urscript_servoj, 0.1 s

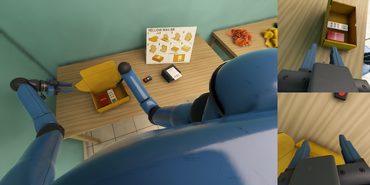R joints -11 15 97 -13 -102 61, 556 -176 115, 20 -19 -96, -80 -60 -5, 72. L joints 17 36 67 50 -110 -89, 618 215 200, 2 -74 -67, -100 -4 2, 35. Torso joints 724. Base. Camera 89 -28 831, 43 -20 -88, -42 -91 0
servoj([-0.1887, 0.2611, 1.6882, -0.2298, -1.7752, 1.0588]) # right
rq_move(59) # right
servoj([0.3003, 0.6210, 1.1759, 0.8689, -1.9257, -1.5595]) # left
rq_move(161) # left
set_torso([0.724])
set_base([0.000, 0.000, 0.0000])

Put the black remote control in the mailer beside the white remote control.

servoj([-0.0665, 0.3221, 1.5698, -0.2510, -1.7957, 1.2484]) # right
servoj([0.2995, 0.6217, 1.1745, 0.8681, -1.9251, -1.5596]) # left
set_base([0.000, 0.000, 0.0001])
